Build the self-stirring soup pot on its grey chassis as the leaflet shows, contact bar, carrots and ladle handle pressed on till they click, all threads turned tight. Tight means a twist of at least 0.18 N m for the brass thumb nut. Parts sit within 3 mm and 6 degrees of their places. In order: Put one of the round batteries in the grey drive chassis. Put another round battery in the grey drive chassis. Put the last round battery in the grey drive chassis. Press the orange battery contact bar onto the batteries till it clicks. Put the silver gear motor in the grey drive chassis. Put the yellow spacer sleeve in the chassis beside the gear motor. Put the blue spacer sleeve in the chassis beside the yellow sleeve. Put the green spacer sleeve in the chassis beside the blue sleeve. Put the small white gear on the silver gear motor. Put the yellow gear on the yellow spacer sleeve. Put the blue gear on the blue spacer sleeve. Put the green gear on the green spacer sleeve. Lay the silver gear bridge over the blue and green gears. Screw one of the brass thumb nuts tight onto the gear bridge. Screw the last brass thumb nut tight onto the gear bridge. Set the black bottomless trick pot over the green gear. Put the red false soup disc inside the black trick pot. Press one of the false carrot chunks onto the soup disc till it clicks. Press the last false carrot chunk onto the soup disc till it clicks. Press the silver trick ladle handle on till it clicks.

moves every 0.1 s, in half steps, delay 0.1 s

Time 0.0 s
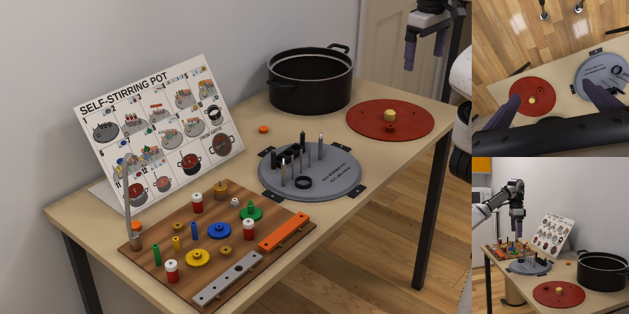C534 R607635555501600500423501436110e681619524

hold
B501503500
B503510500
B507520500
B510529500
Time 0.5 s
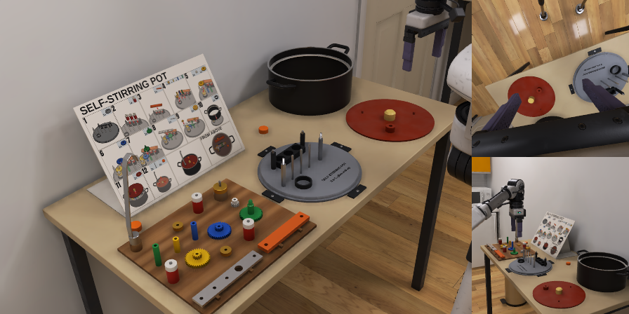C534 R605635554500600500423500436110e680619524

B512534500
B512535500
B511532500
B509526500
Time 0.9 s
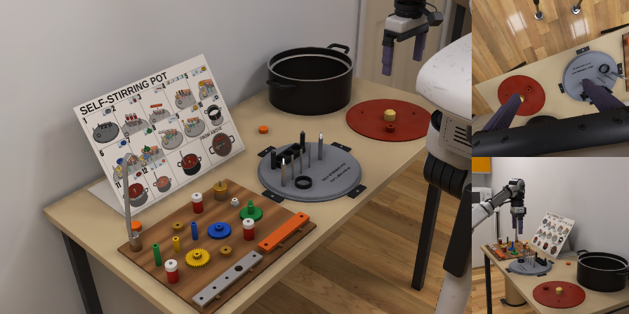C534 R591635549501600500423501436110e667620519

B506518500
hold
hold
hold
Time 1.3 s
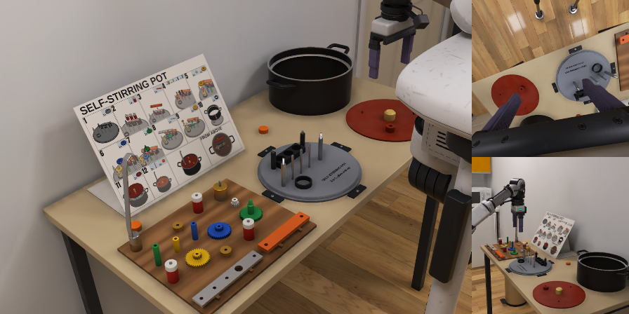C534 R585635546501600500423501436110e659619516

hold
hold
hold
hold
R496498496500502500460e499488493
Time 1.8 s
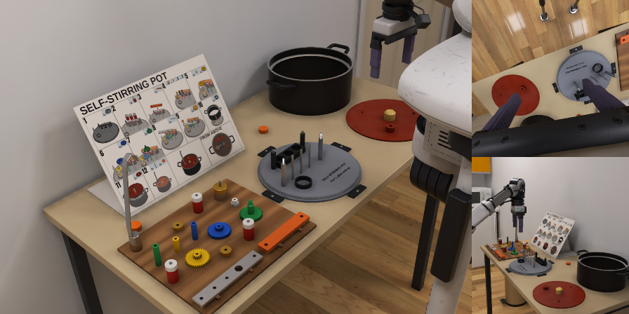C534 R586635547501600500423501436110e660619516

R487498490500504500460e499478487
R469510477500508500460e494476492
R450526465500512500460e489478500
R433540451500518500460e480490517
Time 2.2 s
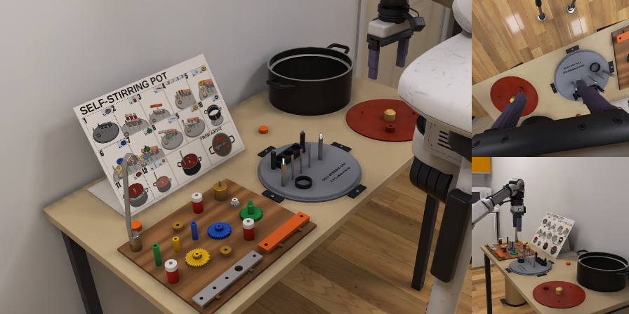C534 R581637543501600500421501439083e659616514

R425546442500522500464e469500534
R419548439499522501500e462500541
R419548439499522501500e453498544
R419548439499522501500e445506555
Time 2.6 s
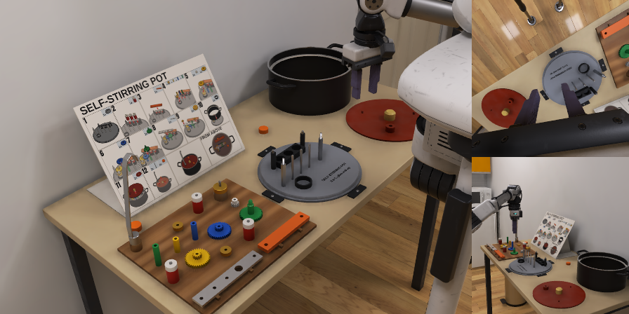C534 R566646532501600500413501452040e653614520

R419548439499522501500e438498551
R419548439499522501500e428494550
R419548439500522500500e418498551
R419548439500522500500e407512560
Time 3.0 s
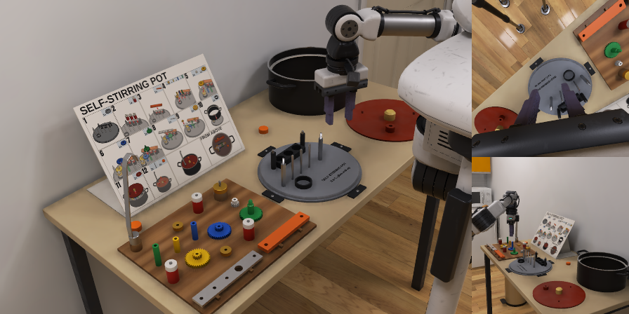C534 R550656519501600500406501466040e640613530

R419548439499522501500e397520558
R419548439500522503500e391522553
R419550439501522501500e383526547
R419550439500524500500e374534541
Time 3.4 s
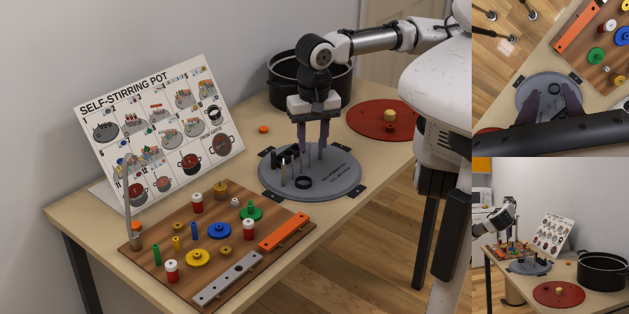C534 R534666506501600500402501481040e619616541

R419548439499524501500e376532529
R419548439499522501500
R419548439500522503500e383514502
R419548442501522501500e381526497
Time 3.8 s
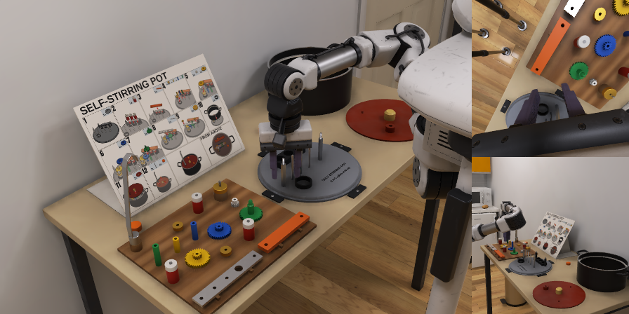C534 R517676494501600500400501498040e593621547

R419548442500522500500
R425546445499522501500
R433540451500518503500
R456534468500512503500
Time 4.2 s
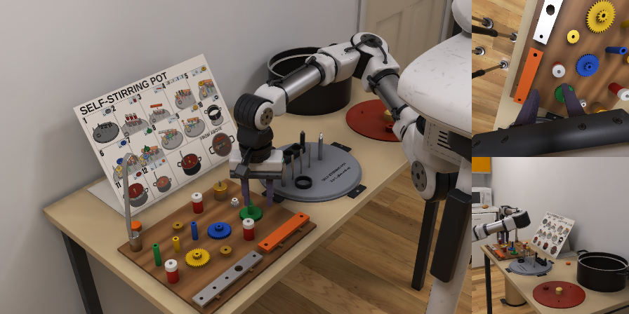C534 R502686482501600500401501513040e570625545

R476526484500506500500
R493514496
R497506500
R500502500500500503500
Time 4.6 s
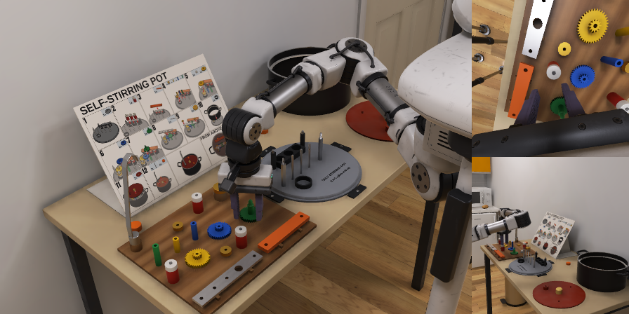C534 R497691478501600500401501517040e561626542

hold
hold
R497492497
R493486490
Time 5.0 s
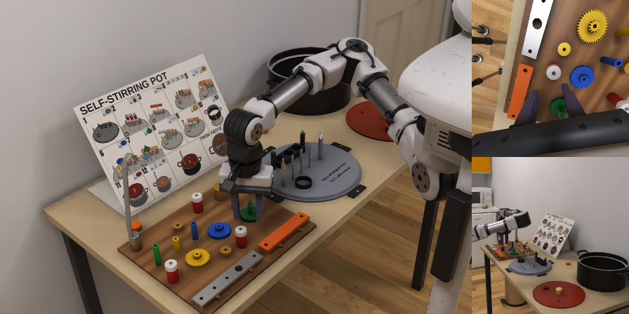C534 R497691478500600500401500517040e561626542

R483488477
R476496468
R480506472e467494482
R490514484
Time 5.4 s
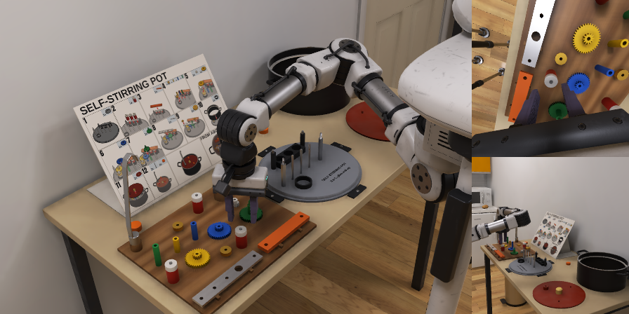C534 R493689473500600500401500517040e557626540

R496510496
R499504499
hold
hold
R501508501
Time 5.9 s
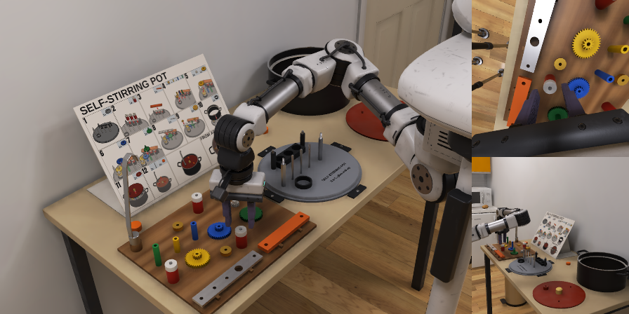C534 R493691472500600500401500517040e554625539

R501518501
R503532500500502497500
R501540499
R500536500500500500500
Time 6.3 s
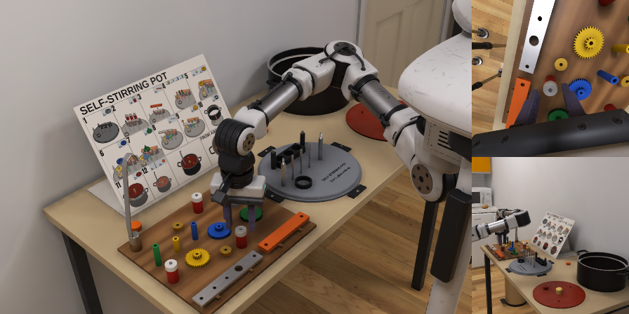C534 R493694472500600500402500518040e554627539

R500524500
R500512500
hold
hold
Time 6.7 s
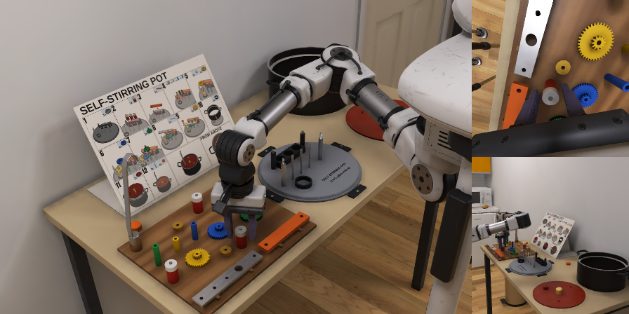C534 R493700472500600500402500518040e553630540

R500498500500500500476
hold
R500500500
hold
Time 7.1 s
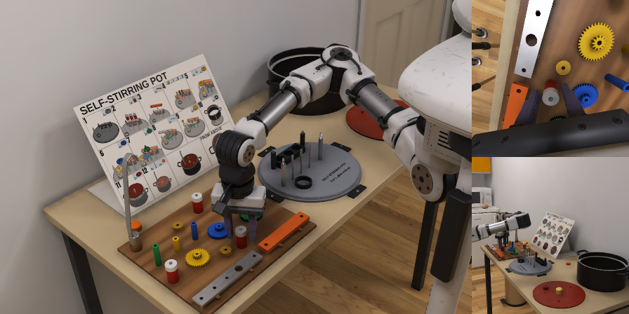C534 R493699472500600500402500518040e553630539

hold
hold
hold
hold
R500486500
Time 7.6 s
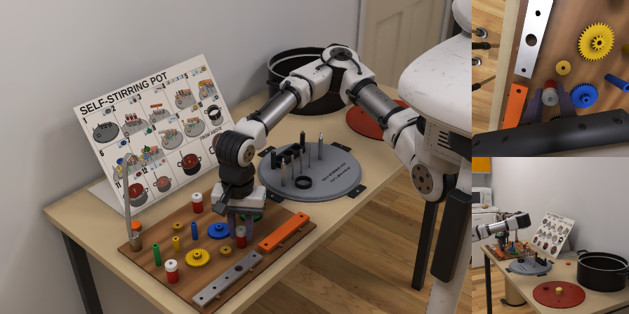C534 R493700472500600500402500518025e553630539

R501472504
R507460521e527476507
R517454542
R528454568
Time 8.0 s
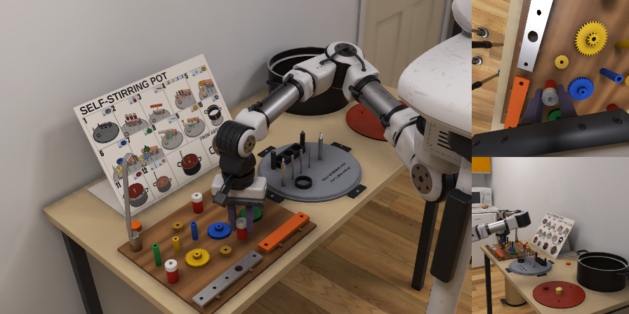C534 R494694475500600500402500518025e555628540

R536456586
R540458596
R543458599e596492522
R543458599e596492517
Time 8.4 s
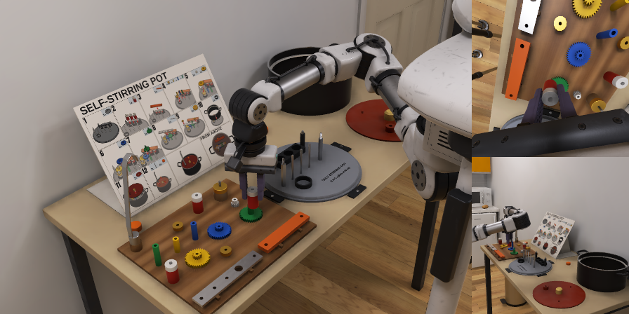C534 R501685493500600500402500518025e572626546

R541456598e592496513
R541458598e583500507
R540460599e578502504
R541466600e575504501
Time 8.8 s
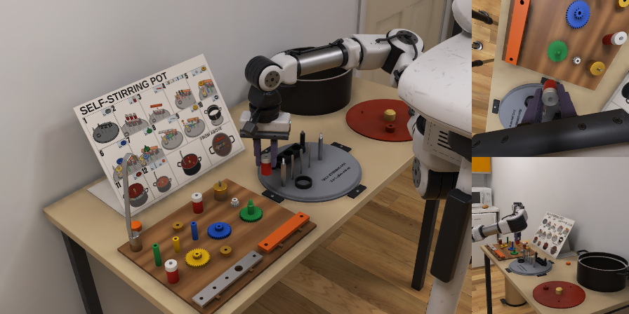C534 R510676513500600500402500518025e591625548

R543472602e569506498
R544482603e564512498
R544494603e558518498
R544514603e552524498
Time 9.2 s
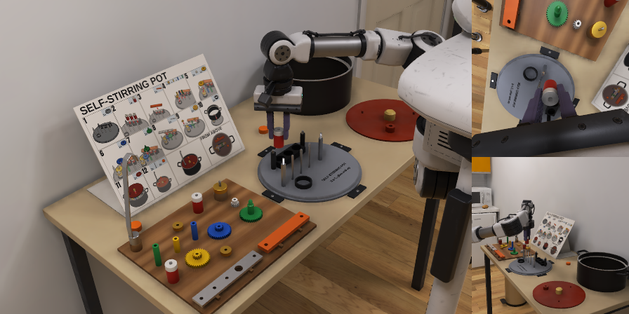C534 R518671534500600500402500518025e605627548

R543532599e547530498
R538552592e542536500
R534566582501500501500e535542501
R530572572e530544501
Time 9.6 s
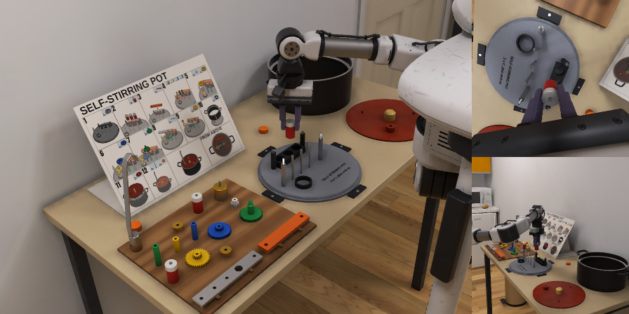C534 R526678554500600500402500518025e615633548

R526568562e523536500
R517554542e514528500
R510536521
R504518507
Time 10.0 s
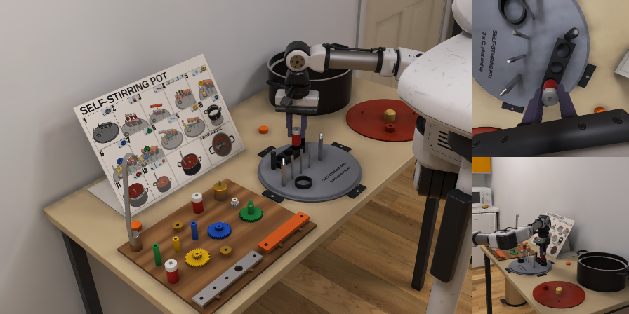C534 R531691565500600500402500518025e620641548

hold
hold
hold
R496502499
R494506497
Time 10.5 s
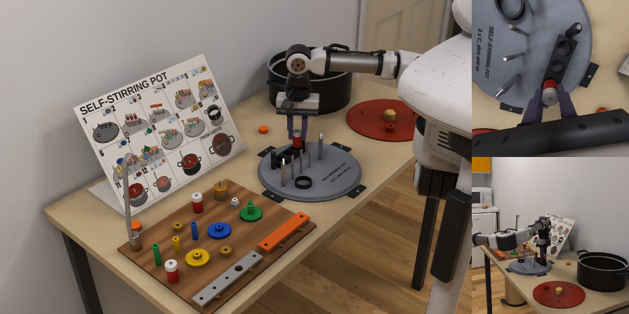C534 R531693566500600500402500518025e620642549

R496514499499500499500
R499522499
R500526500
R500524500
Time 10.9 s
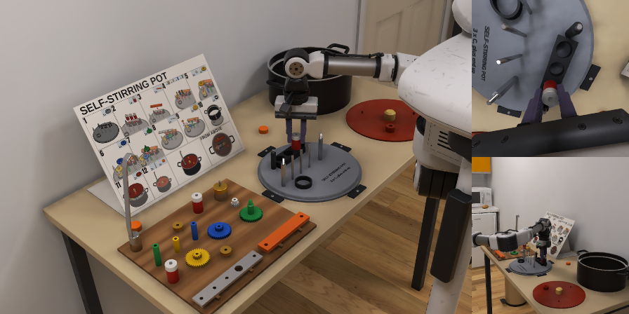C534 R530696565500600500402500518025e619643549

R500514500
hold
hold
R500500500500500500510
R500500500500500500509
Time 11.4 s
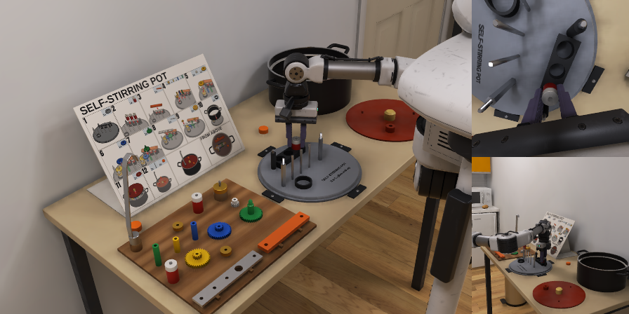C534 R530698565500600500402500518025e620645549

hold
hold
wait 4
R500488500500500500506
R500472500
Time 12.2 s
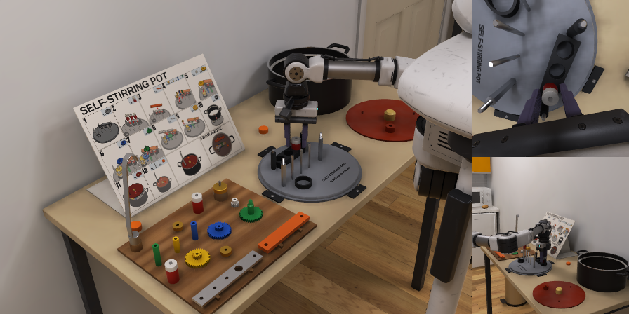C534 R530698565500600500402500518034e620645549

R500448500e497468497
R496438496
R483448483
R466470469
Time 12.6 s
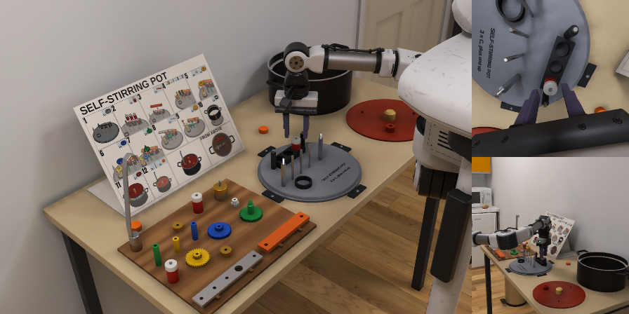C534 R530689565500600500402500518040e619640549

R445488451
R428496434e438490511
R419500425e428486510
R418500424e422488507
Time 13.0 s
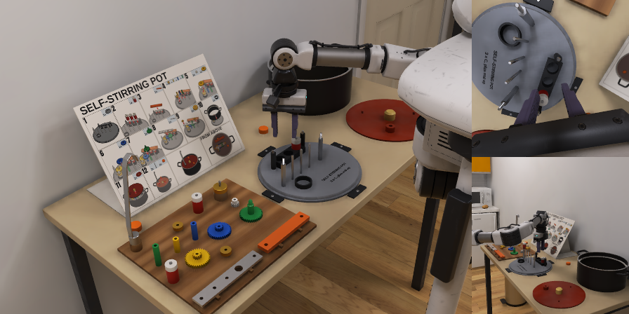C534 R520685556500600500402500518040e610638550

R418502424e417492504
R416500425e415490500
R416500425
R418500424
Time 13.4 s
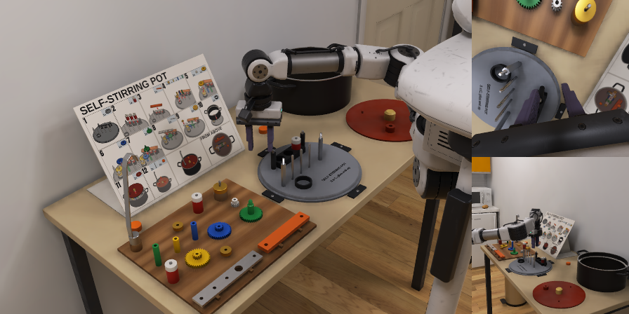C534 R503685540501600500402501518040e593635551

R418500424
R418500424e407494480
R418500424e407492475
R418500424e409492469
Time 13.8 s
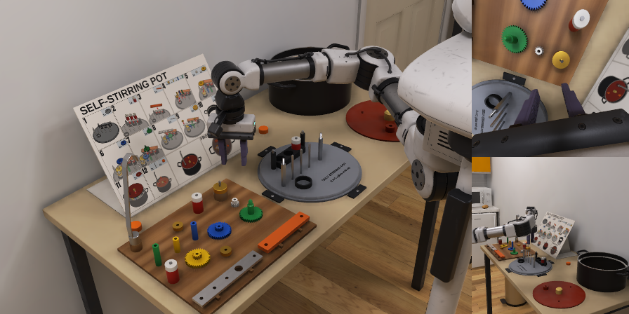C534 R486685524501600500402501518040e573634548

R422500428
R428502434
R445504451
R465512468
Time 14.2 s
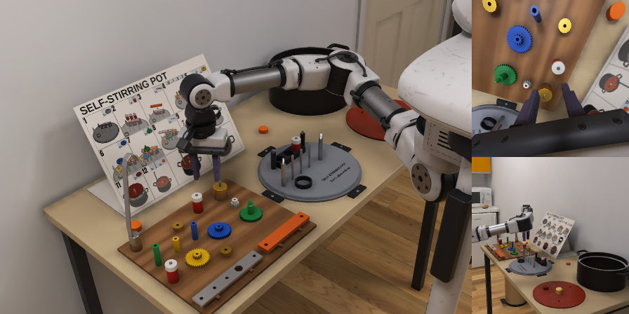C534 R470685509501600500402501518040e555634541

R483520486501500501500
R494526494
R500518500
hold
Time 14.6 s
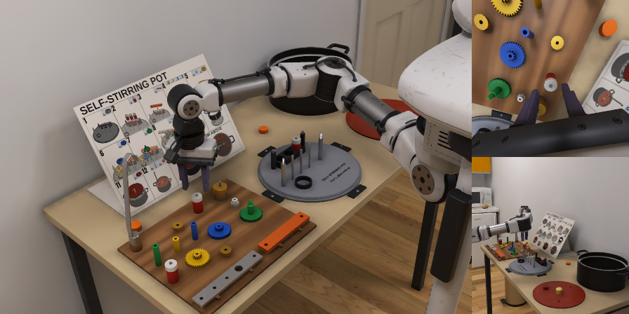C534 R466689505500600500402500518040e549636539

hold
hold
R500508500e500498500
R499518501e501502501
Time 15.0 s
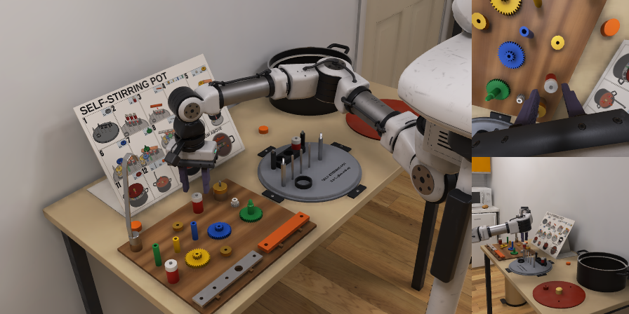C534 R466690505500600500402500518040e549637539

R499532501e499510501
R500542500
R499538499499500501500
R499524499
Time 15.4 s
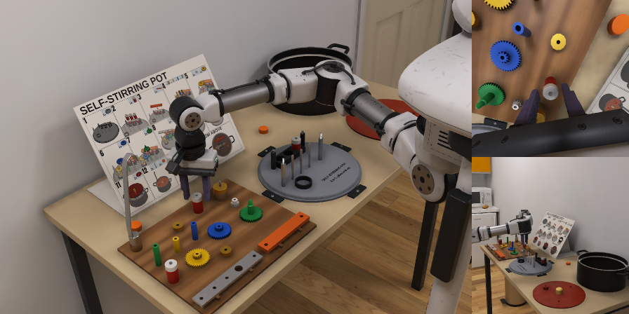C534 R465697505500600500402500517040e549638539

R500512500
hold
hold
R501500501500500500476
hold
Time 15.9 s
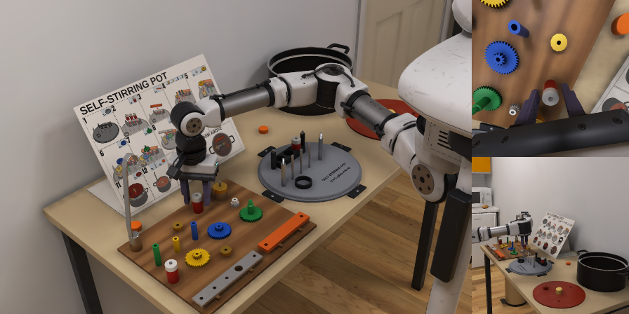C534 R465699505499600500402500518040e549641540

R500500500
hold
hold
hold
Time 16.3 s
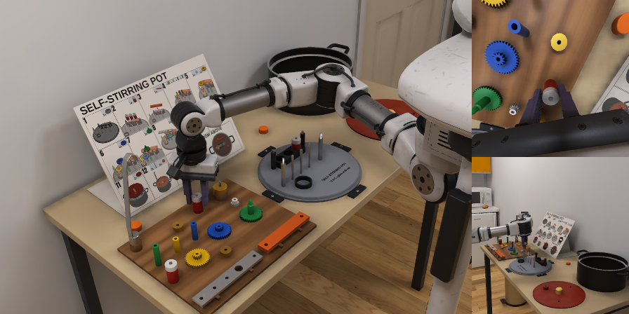C534 R465699505499600500402500518025e550641540

hold
hold
R500486500
R503468503
R516444516
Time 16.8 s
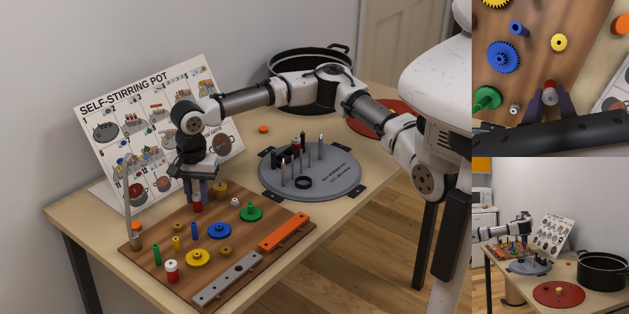C534 R465697505499600500402500518025e550640540

R534428531e538462513
R552424547e561458521
R565430556e572464524
R575450569e585478528
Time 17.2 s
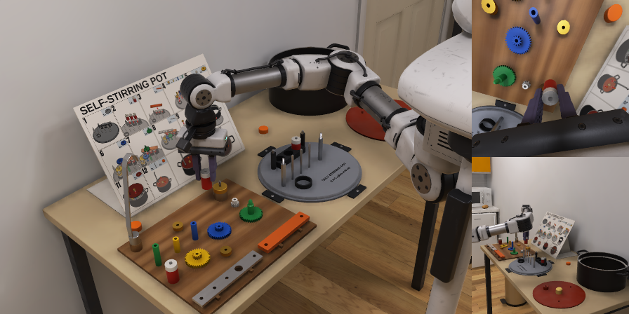C534 R473683512499600500402499518025e557634542

R582472573e591490528
R586488578e593498525
R588496579e595506521
R588500579e595506515
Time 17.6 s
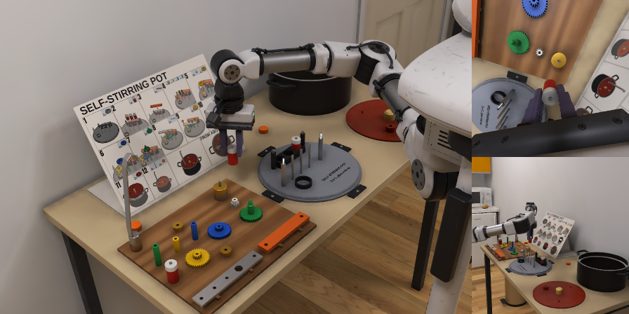C534 R490678527499600500402499518025e576631548

R588500579
R586500578
R586502578
R584506575501500499500e583508496
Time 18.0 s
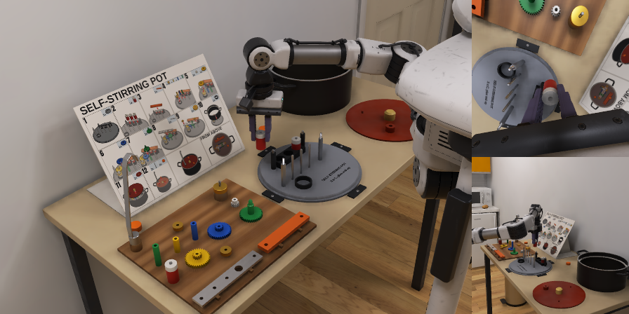C534 R508678544499600500402499517025e596633551

R578514569e578510493
R561538555e559520494
R542562540
R524562521
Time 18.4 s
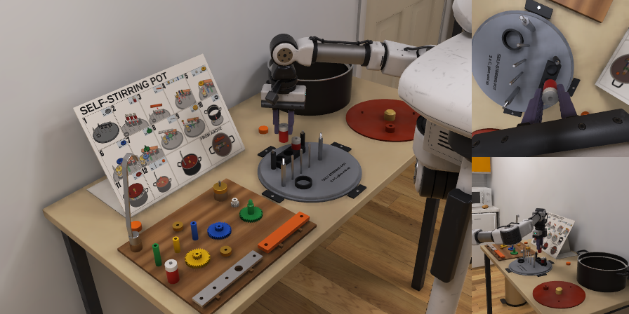C534 R522684557500600500402500518025e611636550

R511544508
R503520503
R500506500
R500500500
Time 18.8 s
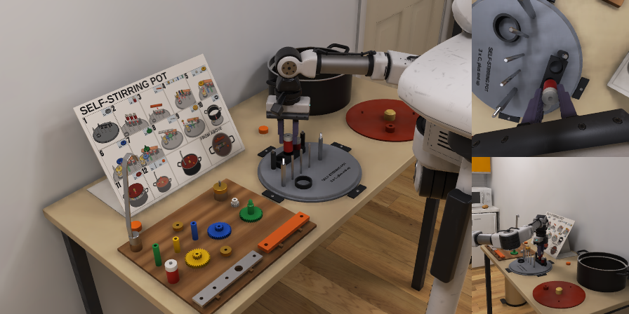C534 R524691559500600500402500517025e615642550

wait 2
R500506500
R501512501
R501520501
R500524500
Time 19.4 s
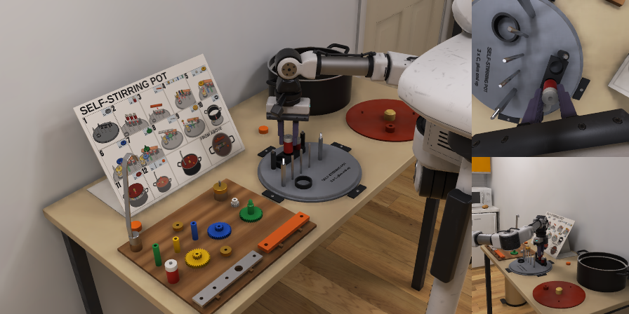C534 R525693559500600500402500518025e615643550

R500526500
R500524500
R500514500
hold
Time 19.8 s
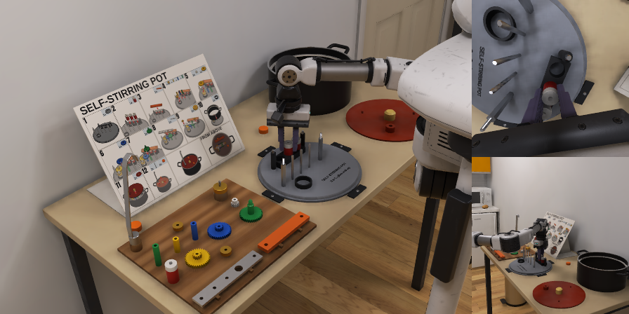C534 R525698559500600500402500518025e615646550

hold
R500502500500500500510
R500502500500500500509
hold
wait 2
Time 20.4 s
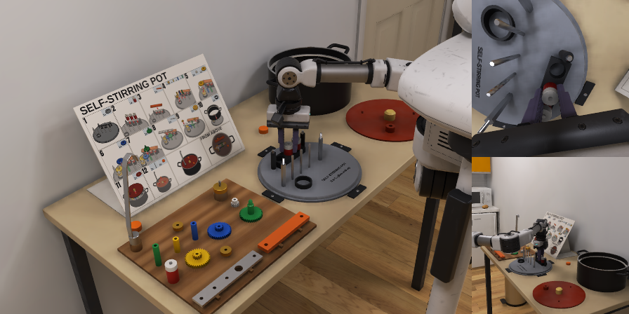C534 R525698559500600500402500518026e615646550

hold
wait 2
R500486500500500500506
R500470500e499480499
R500448500e497466497
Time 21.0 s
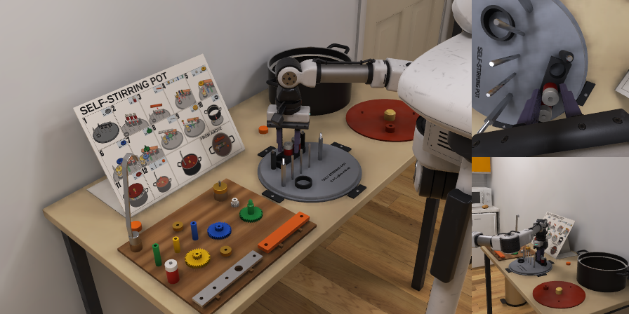C534 R525698559500600500402500518034e615646550

R497436497e494464497
R486446480e487470499
R474468460
R459488434
